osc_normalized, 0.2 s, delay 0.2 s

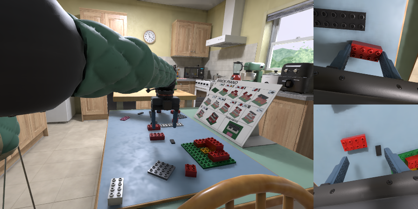R 725 257 80, 0 0 -100, 95 31 0, 80. L 657 708 33, 0 0 -100, -10 99 0, 63. Camera 761 -355 309, -11 97 -22, 99 12 3

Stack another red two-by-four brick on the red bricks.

[-0.026, 0.014, -0.043, -0.002, -0.004, -0.002, -0.45, -0.001, 0.001, 0.000, 0.000, 0.000, 0.000, 0.04]
